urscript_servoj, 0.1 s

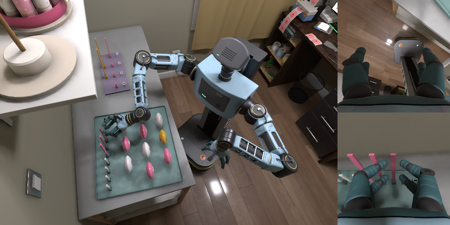R joints 110 39 -116 98 -143 80 13, 657 -275 155, 76 -49 -42, -54 -84 0, 24, tips 19 -20 131, 19 20 131, -19 20 131, -19 -20 131. L joints 82 65 -59 131 -77 109 -23, 345 223 140, 0 0 -100, 0 -100 0, 112, tips 19 66 131, 19 -66 131, -19 -66 131, -19 66 131. Torso joints 552. Base. Camera 791 285 1157, -38 -35 -86, -71 70 3
servoj([1.9117, 0.6830, -2.0331, 1.7138, -2.4991, 1.3990, 0.2250]) # right
rq_move(199) # right
set_thumb([0.019, -0.020, 0.131]) # right
set_index([0.019, 0.020, 0.131]) # right
set_middle([-0.019, 0.020, 0.131]) # right
set_ring([-0.019, -0.020, 0.131]) # right
servoj([1.4233, 1.1416, -1.0366, 2.2944, -1.3449, 1.9078, -0.3953]) # left
rq_move(0) # left
set_thumb([0.019, 0.066, 0.131]) # left
set_index([0.019, -0.066, 0.131]) # left
set_middle([-0.019, -0.066, 0.131]) # left
set_ring([-0.019, 0.066, 0.131]) # left
set_torso([0.552])
set_base([0.000, 0.000, 0.0000])

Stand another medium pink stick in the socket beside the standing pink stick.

servoj([1.8908, 0.6763, -2.0374, 1.6520, -2.5107, 1.3500, 0.2086]) # right
rq_move(212) # right
set_thumb([0.019, -0.018, 0.131]) # right
set_index([0.019, 0.018, 0.131]) # right
set_middle([-0.019, 0.018, 0.131]) # right
set_ring([-0.019, -0.018, 0.131]) # right
set_base([0.000, 0.000, 0.0003])
